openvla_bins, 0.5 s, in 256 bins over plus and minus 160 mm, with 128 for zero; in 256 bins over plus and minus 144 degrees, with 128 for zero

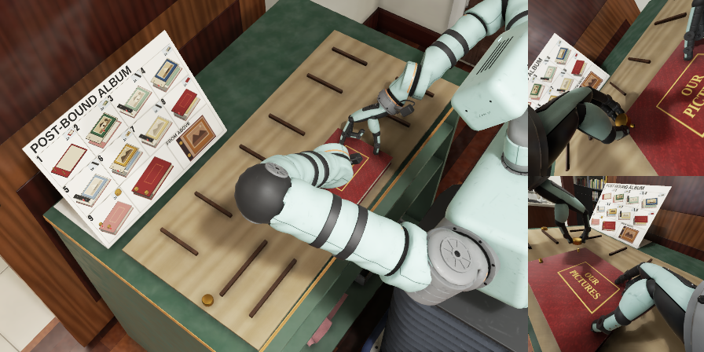R 222 -69 1462, -12 92 37, -95 -21 21, 50, tips 13 -5 104, 13 78 107, 6 36 62. L 81 13 1381, 4 55 83, 68 59 -43, 16, tips 12 -24 104, 20 -53 105, 5 -51 105. Base. Camera 1226, -6 -56 -82

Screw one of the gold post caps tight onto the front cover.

128 128 128 128 128 128 145 128 128 128 127 129 128 128 128 128 128 135 139 128 128 128 4 128 128 128 128 128 128 128 128 128 128 128 128
